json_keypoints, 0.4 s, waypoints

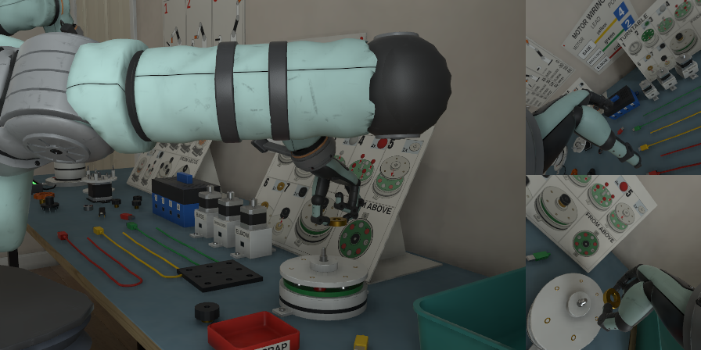R 510 -270 128, 0 0 -100, 94 -35 0, 15, tips 14 20 91, 14 57 91, 5 38 53. L 478 292 308, 0 0 -100, -100 0 0, 81, tips 13 10 103, 18 -89 104, 3 -90 105. Base. Camera -202 -724 339, 76 64 -16, 64 -76 0
{"right": {"points": [509.5, -269.8, 248.2, 493.6, -264.1, 128.2, 526.1, -276.1, 128.3], "thumb": [14.0, 20.2, 90.6], "index": [14.2, 57.2, 91.4], "middle": [5.3, 37.7, 52.9]}, "left": {"points": [478.6, 292.3, 427.9, 427.8, 292.2, 308.2, 528.4, 292.3, 307.7], "thumb": [12.7, 10.3, 103.3], "index": [17.8, -89.0, 104.3], "middle": [3.4, -89.5, 105.2]}, "base": [0.0, 0.0, 0.000]}

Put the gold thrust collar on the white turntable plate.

{"right": {"points": [512.3, -249.0, 215.1, 502.4, -245.1, 95.1, 521.4, -252.5, 95.1], "thumb": [14.1, 25.8, 88.0], "index": [15.3, 50.3, 88.9], "middle": [5.3, 37.7, 52.8]}, "left": {"points": [479.8, 292.4, 427.6, 428.8, 292.0, 307.9, 529.4, 292.1, 307.3]}}
